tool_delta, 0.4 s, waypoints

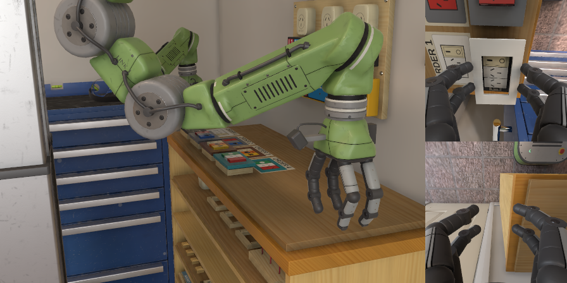R 192 293 685, 0 100 0, -33 0 94, 50, tips 18 -33 146, 18 33 147, -18 34 146, -18 -34 147. L -76 319 1543, 5 100 7, -95 7 -30, 69, tips 18 43 147, 18 -42 147, -18 -42 147, -18 43 146. Base. Camera 391, -1 25 97, 100 2 0

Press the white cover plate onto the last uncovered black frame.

R500500500500500500501t500500501i500500500m500500500r500500500 L501499509500501501485t500491499i500514498m500513499r500486498 B500500500
